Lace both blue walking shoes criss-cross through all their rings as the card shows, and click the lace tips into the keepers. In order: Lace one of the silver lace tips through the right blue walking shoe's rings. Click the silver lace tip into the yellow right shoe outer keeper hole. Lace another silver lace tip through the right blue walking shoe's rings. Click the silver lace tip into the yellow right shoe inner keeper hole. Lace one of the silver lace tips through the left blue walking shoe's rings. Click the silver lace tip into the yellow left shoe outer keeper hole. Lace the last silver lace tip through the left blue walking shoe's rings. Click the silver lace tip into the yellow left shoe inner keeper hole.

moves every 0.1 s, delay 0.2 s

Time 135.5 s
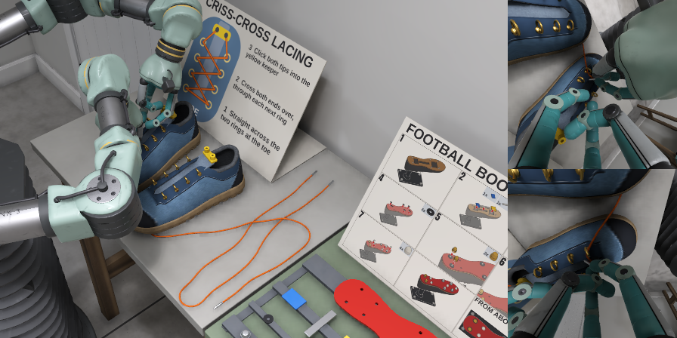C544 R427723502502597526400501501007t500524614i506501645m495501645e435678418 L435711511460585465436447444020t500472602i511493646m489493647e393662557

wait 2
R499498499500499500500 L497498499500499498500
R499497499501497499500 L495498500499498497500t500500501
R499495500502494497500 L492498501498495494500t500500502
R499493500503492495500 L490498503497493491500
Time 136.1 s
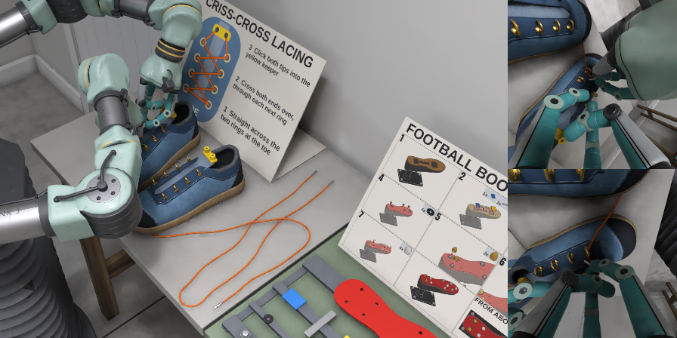C544 R427722502502597526400501501007t500524614i506501645m495501645e435678418 L435711511461585465436447444021t500472600i511493646m489493647e392662557

R499492500503490494500 L488498503497492489500
R499492500503489493500 L487498504497491487500
R499494500503488492500 L487498503497491487500t500500498
R499495499502488491500 L487497503496490487500
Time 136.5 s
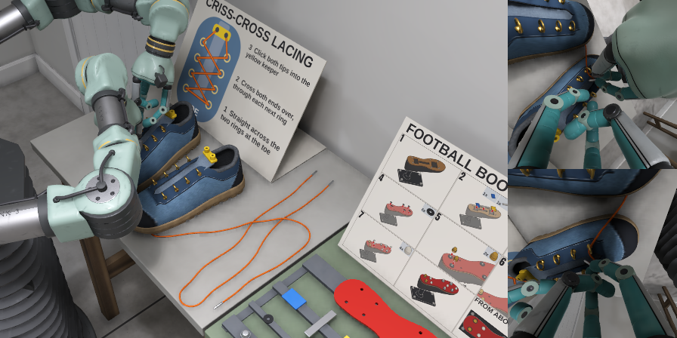C544 R427721502504596529400506493007t500524614i506501645m495501645e435677417 L433711512471587460436451441020t500472602i511493646m489493647e387664566

R498496499502487491500 L489497502496492489500
R497497499502487491500 L490497501497493491500
R497497499503487491500 L493498500498496494500
R497497499503487490500 L496498500499497496500t500500501
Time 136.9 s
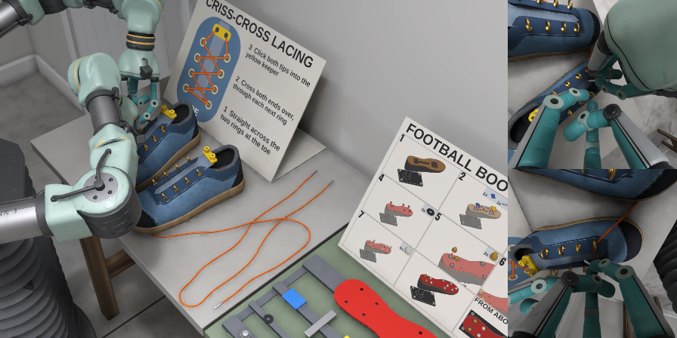C544 R427719503509594532403516480007t500524614i506501645m495501645e435675416 L430710513488588454436458436021t500472600i511493646m489493647e377667576

R497497499503487490500 Lt500500502
R497497499503486490500 L499499499
R498497499502486490500
R498497499502487490500
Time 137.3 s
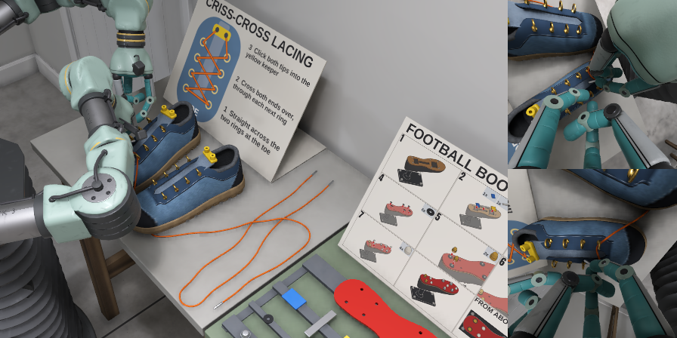C544 R426719503514592536410527466007t500524615i506501645m495501645e435674414 L428710513495588452436461434021t500472601i511493646m489493647e373669580

R497497499502487491500 Lt500500498
R497497499503487491500
R497497499503486490500
R498497498503487490500
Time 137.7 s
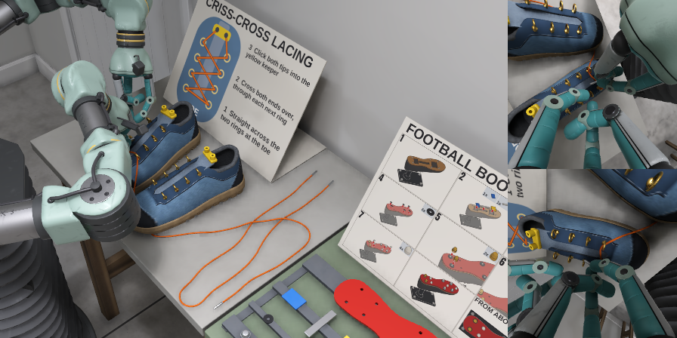C544 R426718503518589541420537454007t500524614i506501645m495501645e436673413 L428710513495588452436461434021t500472602i511493646m489493647e373669580

R498497498503487490500
R498497498502488491500 Lt500500501
R497498499502490493500 Lt500500502
R498498499501493495500
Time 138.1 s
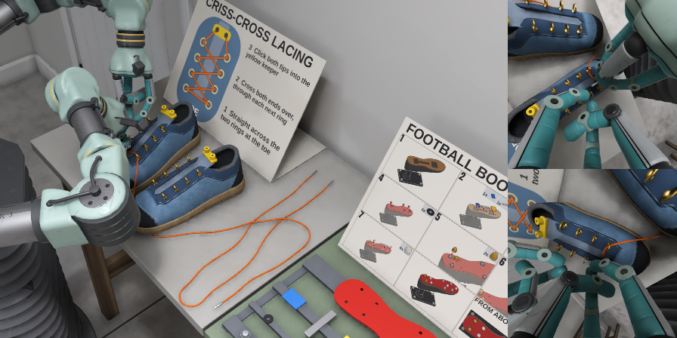C544 R425717503521586546431546445007t500524614i506501645m495501645e436673410 L428710513495588452436461434021t500472600i511493646m489493647e373669580

hold
hold
Lt500500498
hold
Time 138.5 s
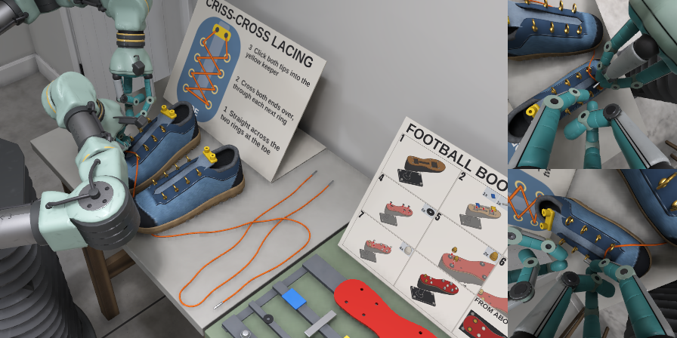C544 R425717503522584550441552438007t500524614i506501645m495501645e436673409 L428710513495588452436461434020t500472602i511493646m489493647e373669580

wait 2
L498501495500501503500
L497504491500501507500t500500501
L496508487500501510500t500500502
L496510484500501512500
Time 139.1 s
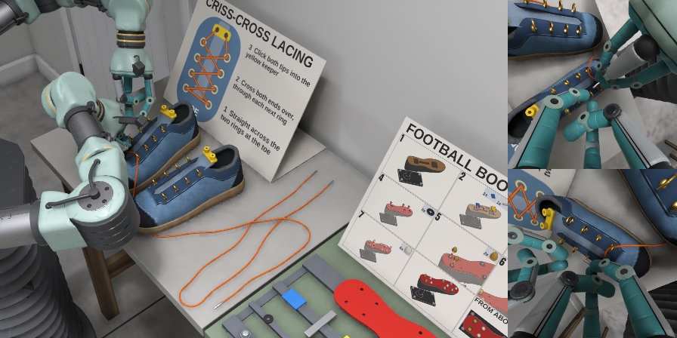C544 R425717503522584550442552438007t500524614i506501645m495501645e436673409 L428710513494588452436460434021t500472600i511493646m489493647e373669580

L497511487500501509500
L497510490500501506500
L498508494t500500498
L498506496
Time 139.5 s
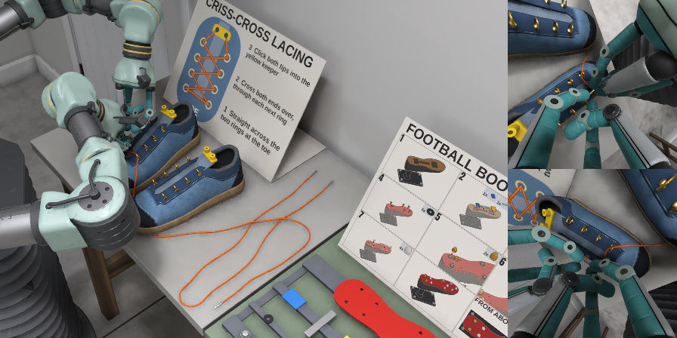C544 R425717503522584550442552438007t500524614i506501645m495501645e436673409 L427714509483586452440453435021t500472602i511493646m489493647e378670576

hold
hold
Lt500500501
hold
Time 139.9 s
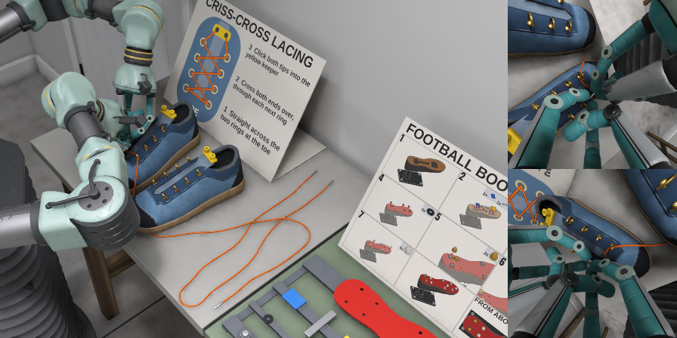C544 R425717503522584550442552438007t500524614i506501645m495501645e436673409 L427716508481586452441451435021t500472600i511493646m489493647e380672575

Lt500500502
hold
Li491506496m509505496
hold
Lt500500498i492505497
Li490505496m509504496
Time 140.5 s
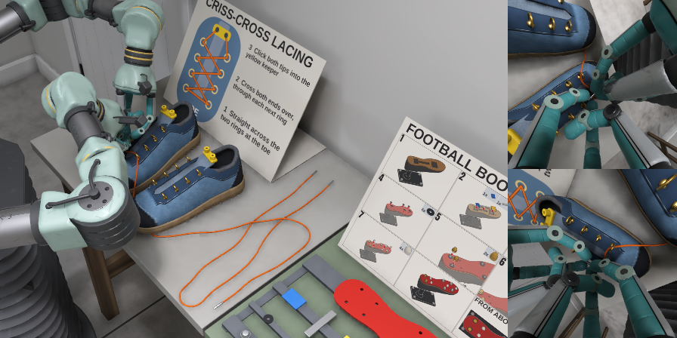C544 R425717503522584550442552438007t500524614i506501645m495501645e436673409 L427716508481586452441451435018t500472602i510494646m490494646e380672575

Li488505495m511505494
Li487505494m514505492
Li484504491m516505489
Lt500500501i483503489m518503489
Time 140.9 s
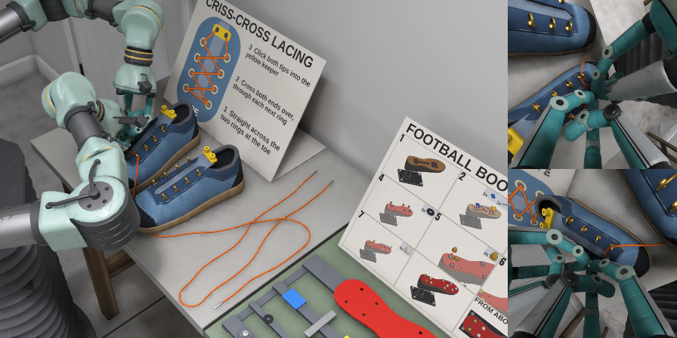C544 R425717503522584550442552438007t500524614i506501645m495501645e436673409 L427716508481586452441451435011t500472600i506498645m494498645e380672575

Lt500500502i483502490m519502489
hold
Rt500500497i496500497m504500497
Rt500500496i493500495m506500495
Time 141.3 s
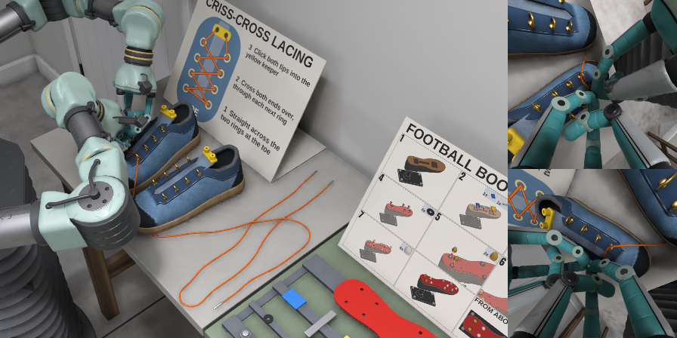C544 R424717503522584550442552438007t500524615i505501645m495501645e436672409 L427716508481586453441452435010t500472601i505499645m494499645e380672575

Ri492501494m507500494
Ri489500493m510499493
Ri499503497m502503497
Rt500500501i503505499m498505499
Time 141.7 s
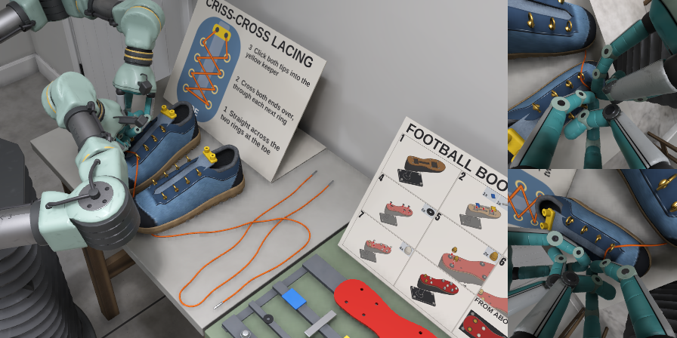C544 R425717503522584550442552438008t500524611i505502644m494502644e436672409 L427716508481586452441451435010t500472602i505499645m494499645e380672575

Ri507507501m494507501
Rt500500502i510507505m491507504
Rt500500502i504500503m493502504
Ri500497502m499498502
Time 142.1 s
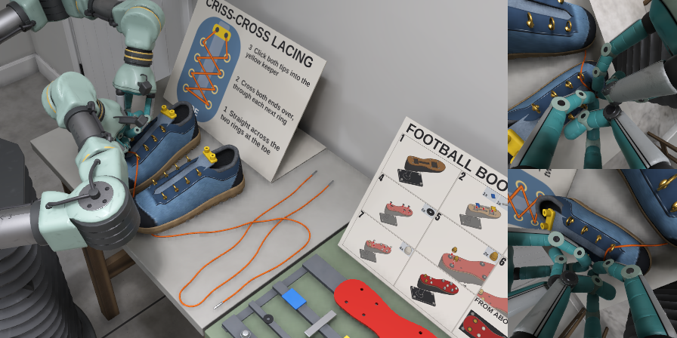C544 R425717503522584550442552438014t500524611i508507643m492506643e436673409 L427717508481586452441451435010t500472602i505499645m495499645e380672575

Rt500500498i497496500m503496501
Rm504497500
Ri498499500
hold
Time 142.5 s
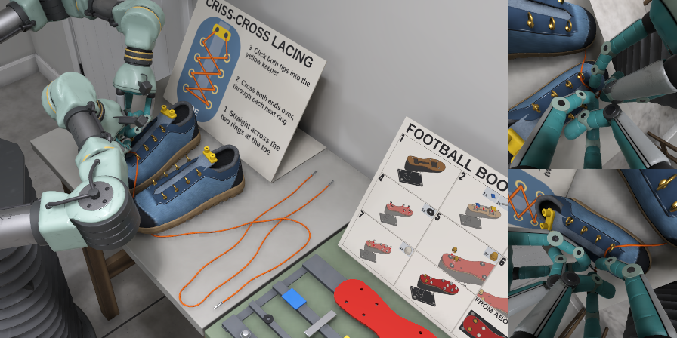C544 R425717503522584550442552438019t500524613i512507646m487507646e436673409 L427716508481586452441451435009t500472602i505499645m495499645e380672575

hold
Rt500500501
hold
Rt500500502
Rt500500502
Rt500500502
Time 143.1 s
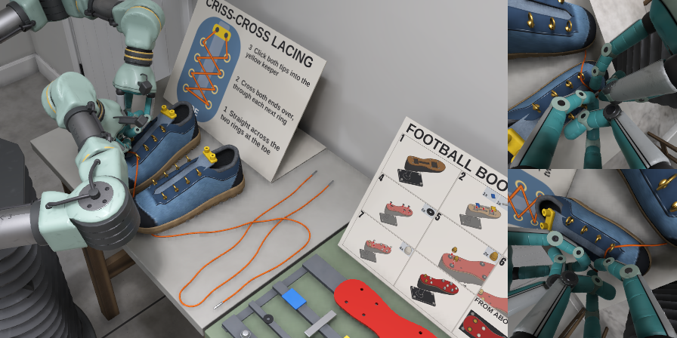C544 R425717503522584550442552438016t500524612i510505646m489506646e436673409 L427716508481586452441451435009t500472602i505499645m495499645e380672575

R499498499t500500502
R499497498
R498494496
R498491491500501501500
R498487485500504503500
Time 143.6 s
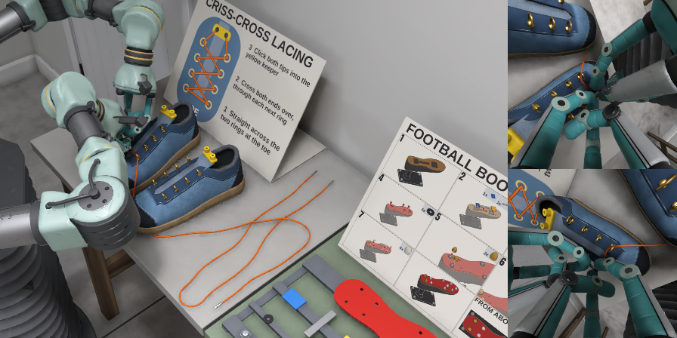C544 R425717503522584550442552438016t500524615i510505646m489506646e436672409 L427716508481586452441451435009t500472602i504499645m495499645e380672575

R501484479500509507500
R504484473499514511500
R509485469499521515500
R512489467498526519500
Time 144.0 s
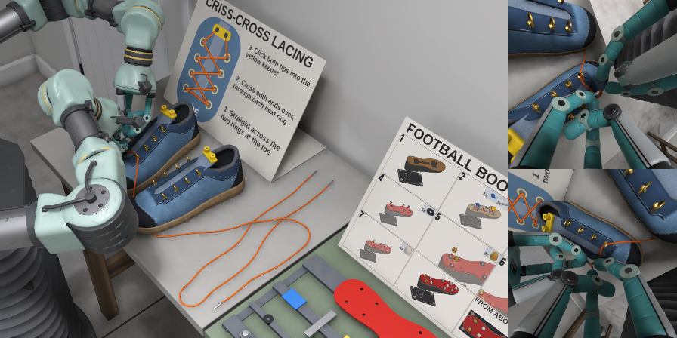C544 R424714499522584549438551440016t500524615i510506646m489506646e436671405 L427716508481586452441451435009t500472602i504499645m495499645e380672575

R515492468498530521500
R516495468497532521500
R517496468496533520500
R518498467495533520500
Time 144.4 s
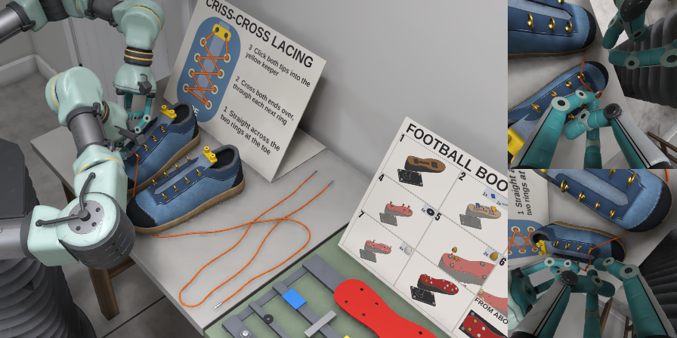C544 R429710488516590542413532464016t500524615i510506646m489506646e436670397 L427716508481586452441451435009t500472602i504499645m495499645e380672575

R519499466495533519500
R520501466494534518500
R521502465493534517500
R522504465493535516500
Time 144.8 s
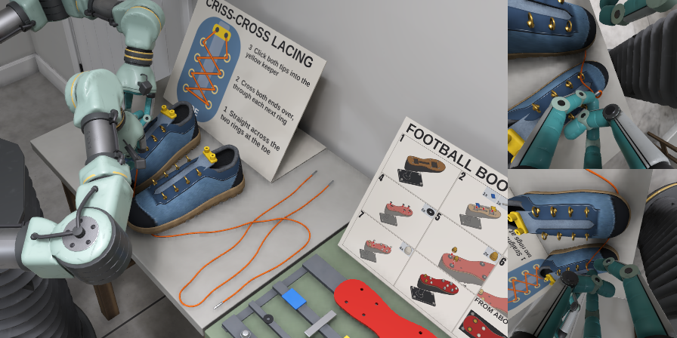C544 R435709477509594532400510499016t500524615i510506646m489506646e435671391 L427716508481586452441451435009t500472602i504499645m495499645e380672575

R523504465492535515500
R523505465492535514500
R524506465491535513500
R524507465490535512500
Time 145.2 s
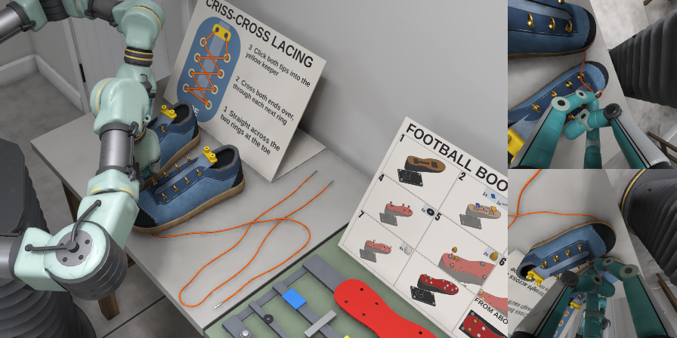C544 R441711466503597523406495533016t500524615i510506646m489506646e434671385 L427716508481586452441451435009t500472602i504499645m495499645e380672575

R524508465489535511500
R524508466489536511500
R525508467488536510500
R525509468487536508500
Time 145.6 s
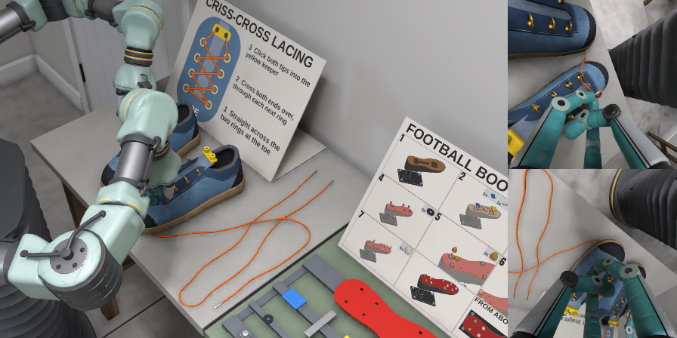C544 R449714454495599513428487569016t500524615i510506646m489506646e433671381 L427716508481586453441451435009t500472602i504499645m495499645e380672575

R525510469486535507500
R525511470486536506500
R524511471486536505500
R524511472485535504500
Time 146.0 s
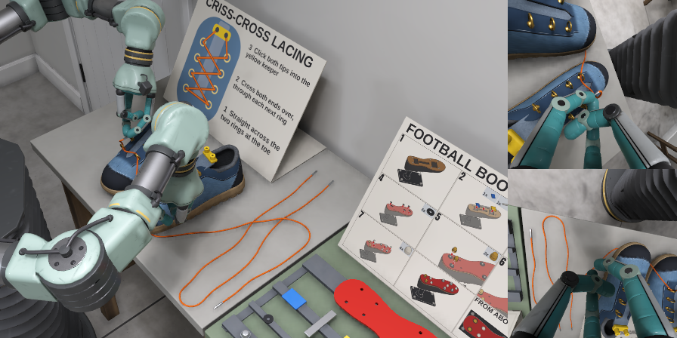C544 R458717442487599501468494595016t500524615i510506646m489506646e433670380 L427716508481586453441451435009t500472602i504499645m495499645e379672575

R523511474484535503500
R523511476483535503500
R523511478483535502500
R523512480482534500500
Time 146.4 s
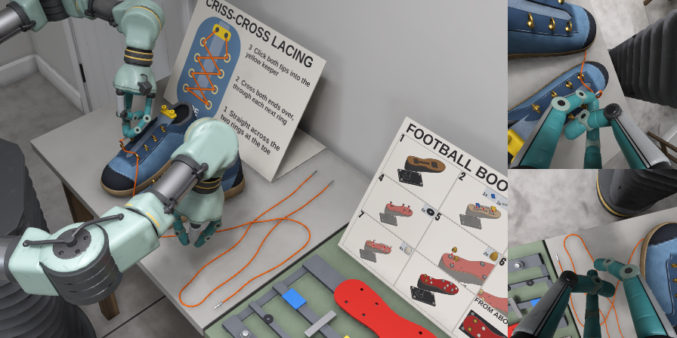C544 R466721433480598493504508600016t500524615i510506646m489506646e433669382 L427716507481586453441451435009t500472602i504499645m495499645e379672575

R522513482482534499500
R521513484481533498500
R520514485482530498500
R519513487485525498500
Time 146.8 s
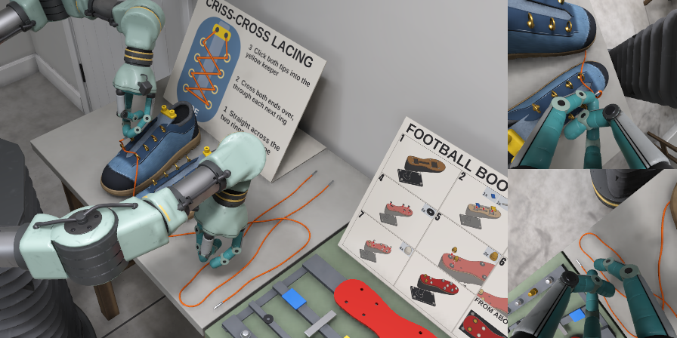C544 R474726425473594481546530584016t500524615i510506646m489506646e435669391 L427716508481586453441451435009t500472602i504499645m495499645e379672575

R518513489488519498500
R515511492492513498500
R510508494
R505504496
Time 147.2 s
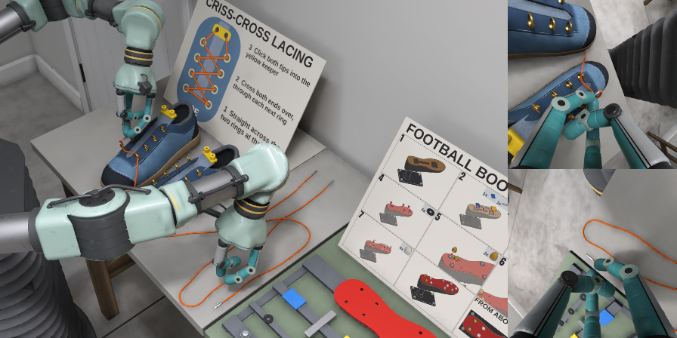C544 R481731421467591474567542561016t500524615i510506646m489506646e436673404 L427716508481586453441451435009t500472602i504499645m495499645e379672575

hold
hold
hold
hold
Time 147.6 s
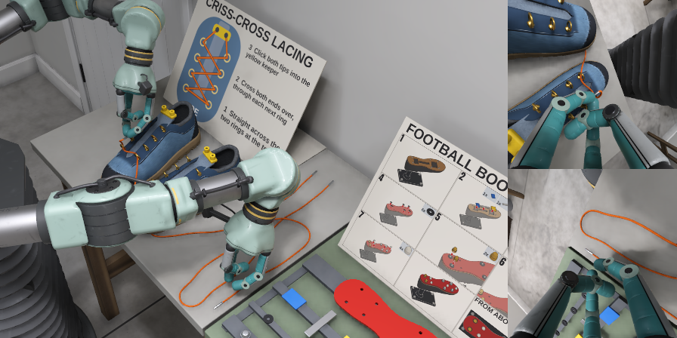C544 R484733420467590473570543557016t500524615i510506646m489506646e436677413 L427716508481586453441451435009t500472602i504499645m495499645e379672575

hold
hold
R494502497
R492506495
R489510492
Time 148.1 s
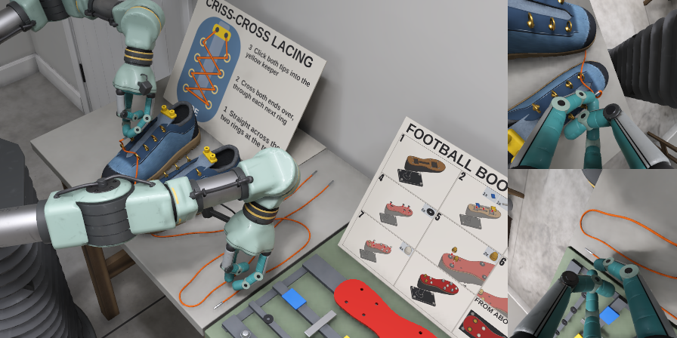C544 R484733420467590473570543557016t500524615i510506646m489506646e436677413 L427716508481586452441451435009t500472602i504499645m495499645e379672575

R487513490
R485514489
R486514490
R489511493
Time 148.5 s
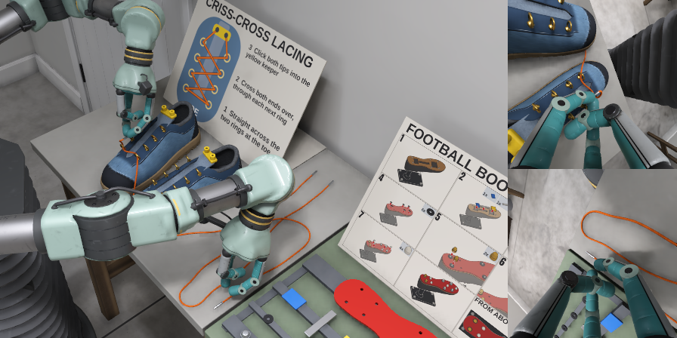C544 R482736418467590473570543557016t500524615i510506646m489506646e436677405 L427716508481586452441451435009t500472602i504499645m495499645e379672575

R493509496
R496507498
R497506498
R497504499
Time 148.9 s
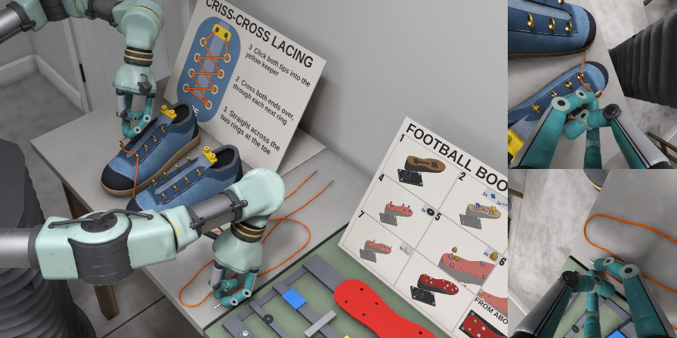C544 R478740416467591473570542557016t500524615i510506646m489506646e436679397 L427716507481586453441451435009t500472602i504499645m495499645e379672575

R497503499
hold
Ri500501501m501501501
Ri501501502
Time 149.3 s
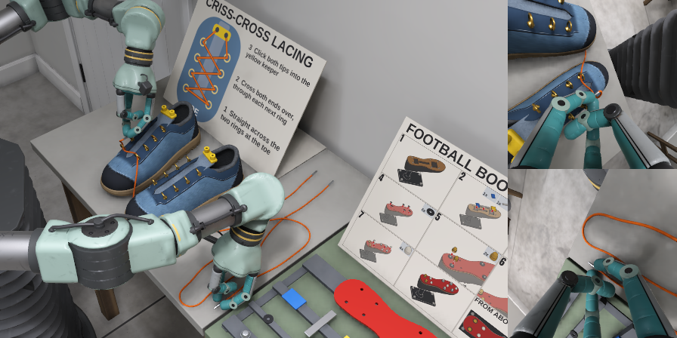C544 R478742415467591473570542557016t500524615i510505646m489506646e436680396 L427716508481586453441451435009t500472602i504499645m495499645e379672575

Ri502502502m501503502
Ri502503502
R498501499i503504502m500505502 L499499499
Ri490496495m511497495
Rt500500498i489495495
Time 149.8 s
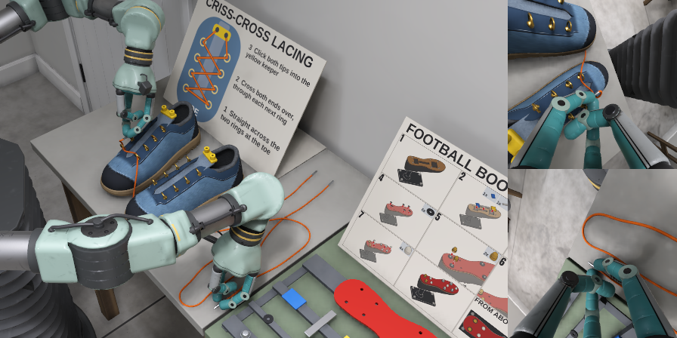C544 R478742415468591473570542557014t500524615i510505647m491505647e436680396 L427716508481586453441451435009t500472602i504499645m495499645e379672575

hold
Rt500500498m507498496
Ri493499497
Rt500500501
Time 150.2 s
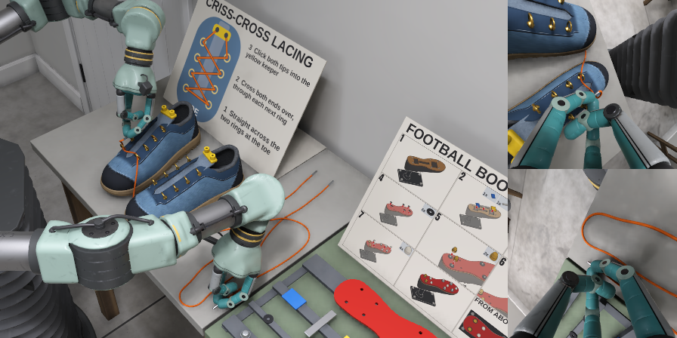C544 R478742415467591473570542557008t500524613i506502645m495503645e436680396 L427717507481586453441451435009t500472602i504499645m495499645e380672575

hold
Rt500500502
hold
hold
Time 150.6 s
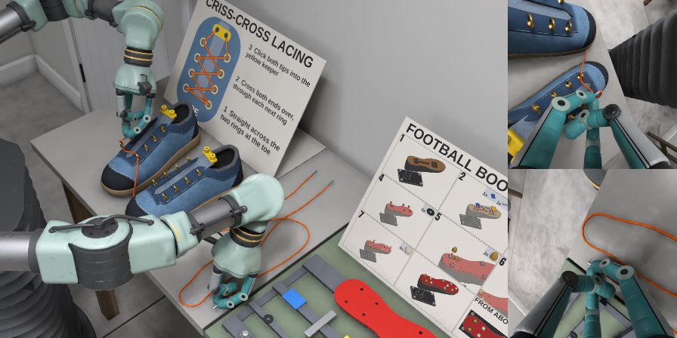C544 R478742415467591473570542557008t500524614i505502645m495503645e436680396 L427716507481586453441451435009t500472602i504499645m495499645e379672575

hold
hold
hold
R497499500
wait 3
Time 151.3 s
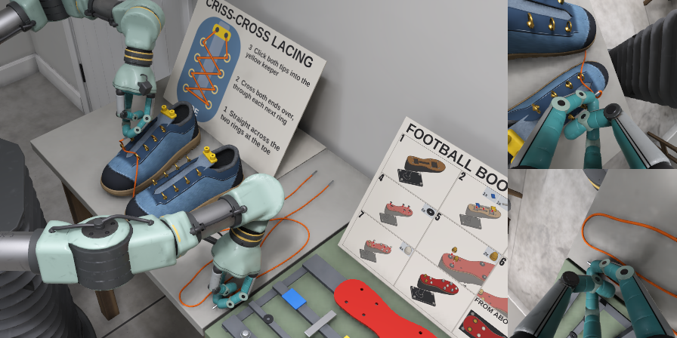C544 R478742415467591473570542557008t500524614i505502645m495503645e436680396 L427716507481586453441451435009t500472602i504499645m495499645e379672575

hold
Rt500500499i496499497m503498497
Rt500500497i494498495m506497495
Ri492499494m507497494
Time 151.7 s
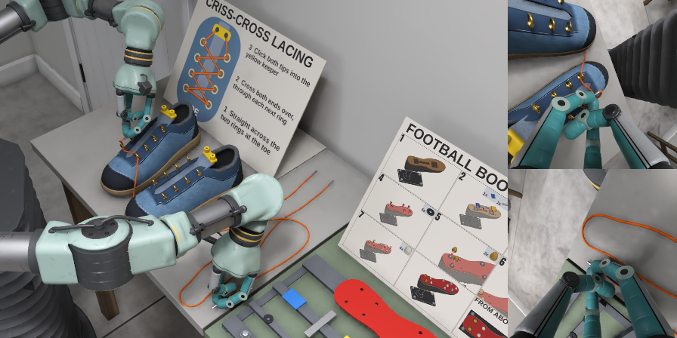C544 R478742416467591473570542557008t500524615i505502645m495503645e436680395 L427716507481586453441451435009t500472602i504499645m495499645e379672575

Rt500500498i490499493m510497493
Ri487500492m512498492
Ri485500491m514498491
hold
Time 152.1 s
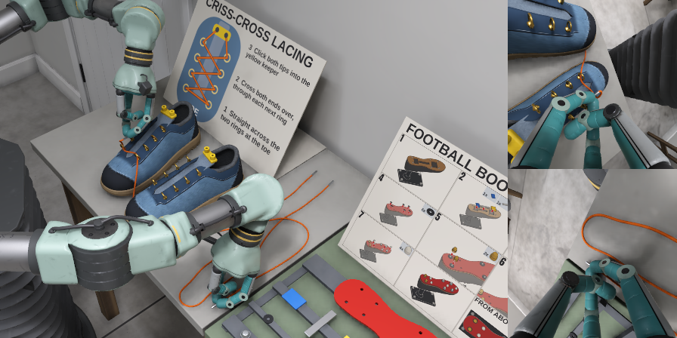C544 R478742415467591473570542557008t500524611i506501643m495501643e436680395 L427716507481586453441451435009t500472602i504499645m495499645e379672575

hold
hold
hold
R498497500
R498495499
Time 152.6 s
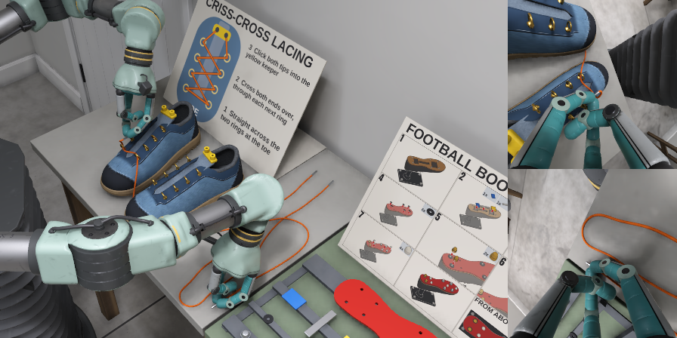C544 R478742415467591473570543557008t500524611i505501643m495501643e436680395 L427716507481586453441451435009t500472602i504499645m495499645e379672575

R496489498
R494482495
R490471490
R486461484501500499500
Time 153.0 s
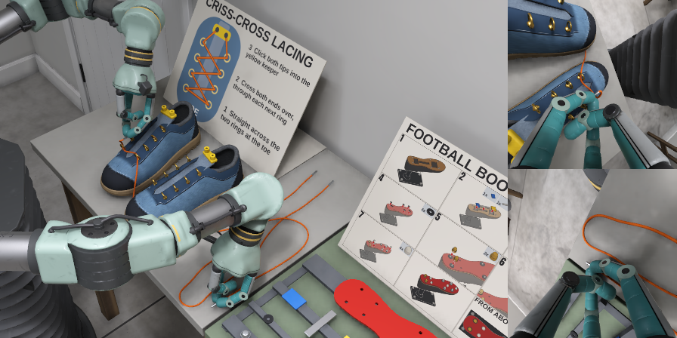C544 R478741415467590473570543557008t500524611i505501643m495501643e436679395 L427716507481586453441451435009t500472602i504499645m495499645e379672575

R480453478502499498500
R476448472504498497500
R471447467507496494500
R468448463510494491500
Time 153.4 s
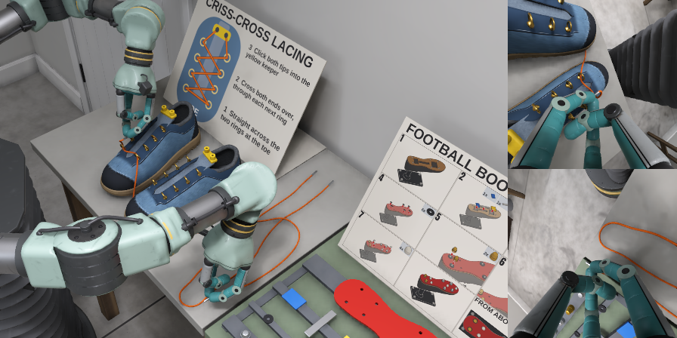C544 R474730411468591474570541558008t500524611i505501643m495501643e434671386 L427716508481586452441451435009t500472602i504499645m495499645e379672575

R465452460512492489500
R463455458513491488500
R461459457514491487500
R459461456515491487500
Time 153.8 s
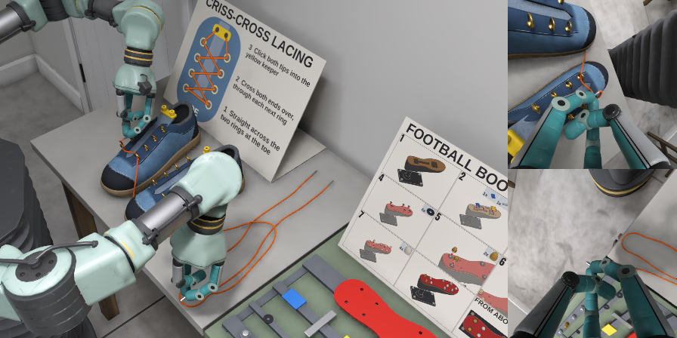C544 R465714400479596481570528566008t500524611i505501643m495501643e425662363 L427716507481586452441451435009t500472602i504499645m495499645e379672575

R457465454515490487500
R456467453516490487500
R455471452517490487500
R455473452517490487500
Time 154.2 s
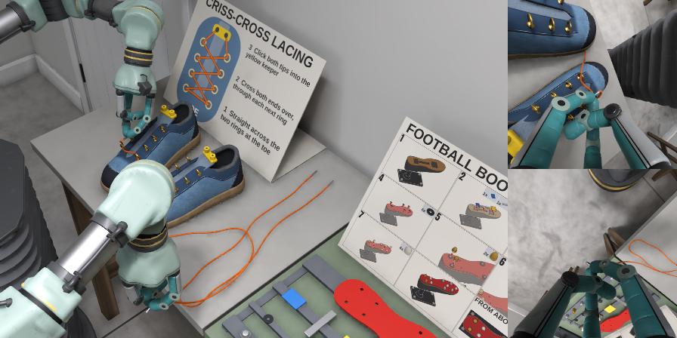C544 R452701386496600496565506576008t500524611i505501643m495501643e408662340 L427716507481586452441451435009t500472602i504499645m495499645e380672575

R453475452517489487500
R453477453517489487500
R452478453518489487500
R452479453518489487500
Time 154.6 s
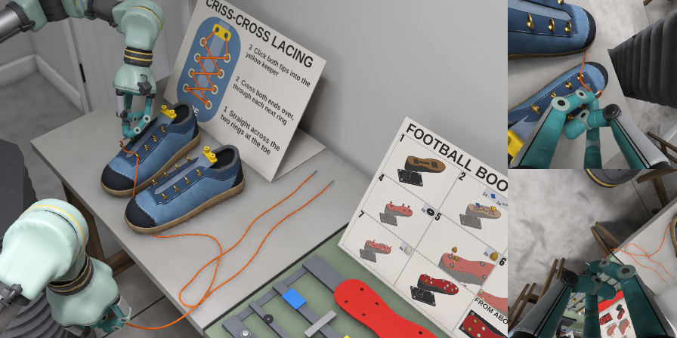C544 R438692370511598516554481582007t500524611i505501643m495501643e386670322 L427716507481586453441451435009t500472602i504499645m495499645e380672575

R451479453518489486500
R452480454517490486500
R454481456516491485500e451524492
R457482460514492486500e449513494
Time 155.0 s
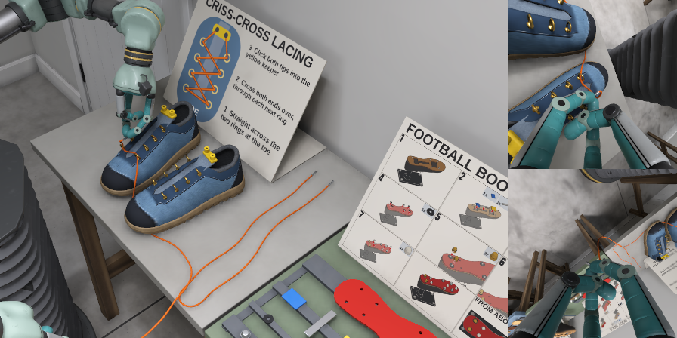C544 R422685355523590538539456581007t500524611i505501643m495501643e366684314 L427716507481586453441451435009t500472602i504499645m495499645e380672575

R462483465512493487500e453505496
R468485471510494489500e462501498
R476487478508496491500t500500502i496500500m504500500e468500500
R481490484506497493500i493501499m507500499e475496500
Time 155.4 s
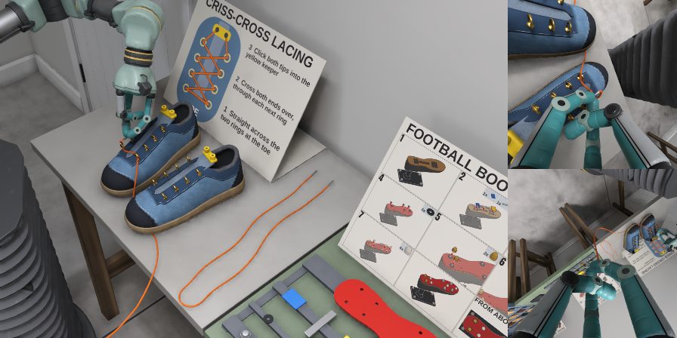C544 R408679342532577555522437575008t500524611i505501643m495501643e349691312 L427716507481586453441451435009t500472602i504499645m495499645e380672575

R487493489504498495500i491501498m510500498e482495500
R491496493t500500498i488500496m512499496e488496500
R495497497501499498500i486498493m514498493
R497497499i484497490m513498491
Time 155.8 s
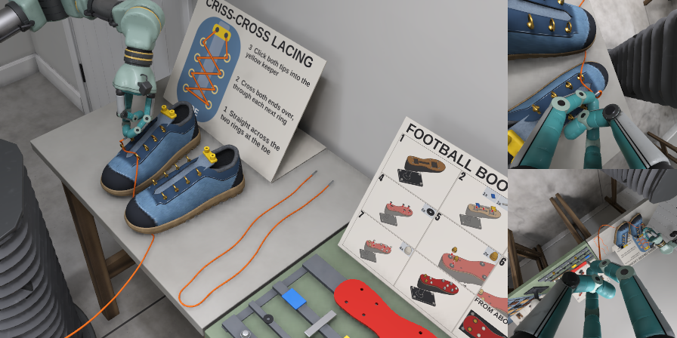C544 R401675335536569563513430570008t500524613i505502645m495502645e340690312 L427717507481586453441451435009t500472602i504499645m495499645e380672575

hold
hold
hold
hold
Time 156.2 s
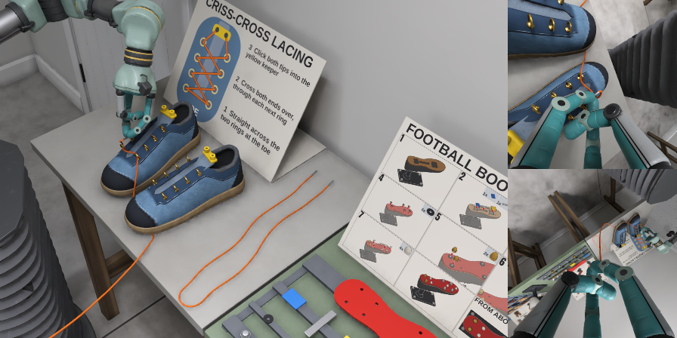C544 R401675334537568564511429569007t500524611i504502645m495502645e338690312 L427716507481586453441451435009t500472602i504499645m495499645e380672575

hold
hold
R499499502
hold
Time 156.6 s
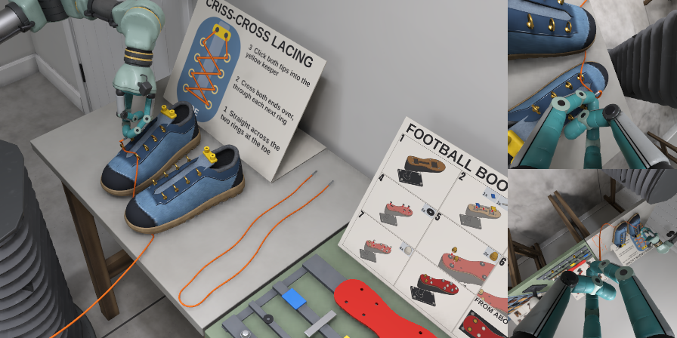C544 R400675334537568564511429569007t500524611i504502645m495502645e338690312 L427716507481586453441451435009t500472602i504499645m495499645e380672575

hold
R499498501
hold
hold
